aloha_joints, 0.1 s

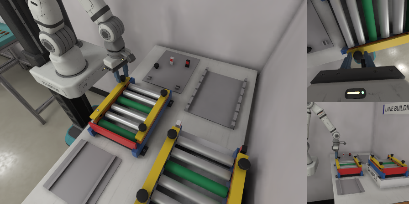R joints -5 6 140 0 34 -168, 373 29 977, 0 0 -100, -13 -99 0, 37. Torso joints 522. Base. Camera 797 -386 1501, -34 53 -78, 86 51 -3
[-0.091, 0.099, 2.450, 0.006, 0.596, -2.925, 0.33, 0.522, 0.000, 0.000, 0.000]

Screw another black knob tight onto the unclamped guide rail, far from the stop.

[-0.091, 0.099, 2.450, 0.006, 0.596, -2.923, 0.00, 0.522, 0.000, 0.000, 0.000]
